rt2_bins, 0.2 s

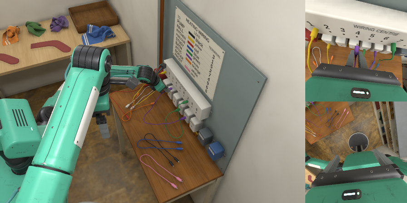R 348 5 1533, 0 0 -100, 0 -100 0, 110. L 650 515 1095, 60 17 -78, 27 -96 0, 13. Base. Camera 417 -467 2110, 10 66 -74, 99 -16 -1

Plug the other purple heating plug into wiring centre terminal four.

0 128 128 128 128 128 128 0 128 128 128 128 128 128 254 128 128 128
